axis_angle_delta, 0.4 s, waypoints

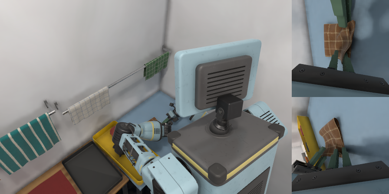R 502 -102 23, 14 72 -68, 11 -70 -71, 12. L 489 -9 28, 64 -5 -77, -77 6 -64, 14. Base. Camera -122 456 1099, 60 -39 -70, -52 -85 2

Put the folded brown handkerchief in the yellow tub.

right position: -0.4 -1.5 0.5; gripper: 1.3
left position: -2.0 0.1 0.5; rotation: 0.88 0.00 0.48 0.1; gripper: 1.6
base: 0.0 0.0 0.0
